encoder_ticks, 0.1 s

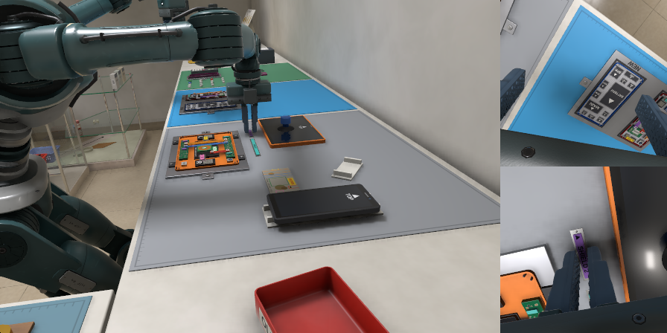R joints 92 28 -100 86 -87 80 -12, 506 -116 869, -1 1 -100, 94 -35 -1, 10. L joints 110 34 -84 104 -69 102 -106, 402 111 1078, 0 0 -100, 0 100 0, 110. Torso joints 345. Base. Camera 98 -934 1179, 40 82 -42, 89 -46 -6
3089,2370,910,3032,1053,2963,1916,10,3300,2434,1097,3234,1261,3213,838,110,345,0,0,2048

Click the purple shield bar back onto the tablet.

3085,2369,909,3031,1049,2959,1916,10,3300,2434,1097,3234,1261,3213,838,110,345,0,0,2048
